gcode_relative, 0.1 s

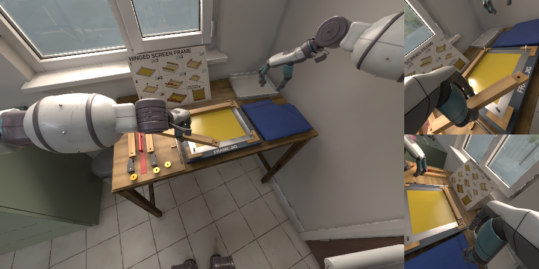R 728 -400 224, -1 0 -100, 68 74 -1, 50, tips 22 23 153, 30 93 155, 6 93 154. L 576 18 122, 0 -2 -100, -92 39 0, 24, tips 21 -35 153, 30 -79 154, 6 -80 154. Base. Head -8 54. Camera 186 -10 640, 59 -8 -80, -13 -99 0

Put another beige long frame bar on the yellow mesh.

T1 G91 G1 X0.0 Y0.0 Z0.0 A0.0 B0.0 C0.0 S50.1
T2 G91 G1 X-1.4 Y-22.8 Z0.0 A0.0 B0.0 C4.0 S9.1
